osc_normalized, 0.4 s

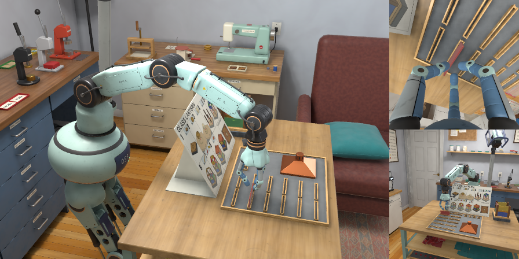R 644 -178 944, 0 1 -100, 100 0 0, 20, tips 0 -19 147, 16 9 146, -15 9 146. Base. Camera 732 -1347 1780, -22 85 -48, 97 24 0

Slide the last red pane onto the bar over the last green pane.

[-0.008, -0.004, -0.071, -0.008, -0.011, -0.013, 0.71, 0.000, 0.000, 0.000, 0.000, 0.000, 0.000, 0.000, 0.000, 0.000, 0.000, 0.000, 0.000]
